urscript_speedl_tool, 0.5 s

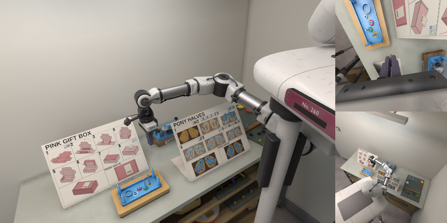R -130 527 713, 0 100 0, -50 0 86, 5. Base. Camera 730, -4 46 89, 100 9 0

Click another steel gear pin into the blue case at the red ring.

speedl(in_tool([0.194, -0.111, 0.125, 0.00, -0.01, 0.02]), a=5)
rq_move(255)
set_base([0.000, 0.000, 0.000])
